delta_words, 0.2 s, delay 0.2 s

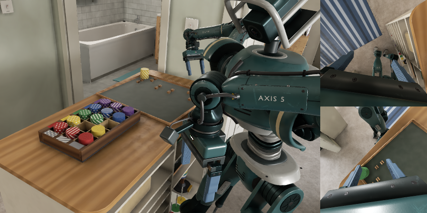R 225 498 1373, 21 85 -48, -92 -1 -40, 72. L 104 406 455, 0 100 0, -31 0 95, 110. Base. Camera 659, 3 46 89, 100 -6 0

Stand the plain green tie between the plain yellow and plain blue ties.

R right 57 down 41 away 45 ccw 2 tipright 1 L right 0 B500500500
